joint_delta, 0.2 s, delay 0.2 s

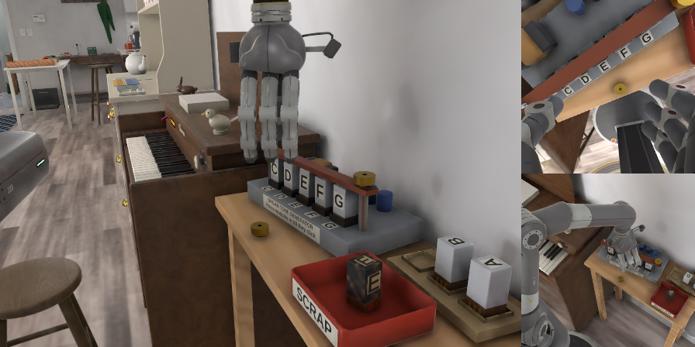R joints -31 19 -31 109 -5 64 83, 549 39 959, 0 0 -100, -28 -96 0, 104, tips 0 -70 176, 30 59 178, 0 57 178, -30 59 178. Torso joints 692. Camera 436 -642 1130, 12 94 -32, 99 -14 -4

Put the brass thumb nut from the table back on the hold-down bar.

R563466557572488437177473t500515500i500481500m500488500r500482500
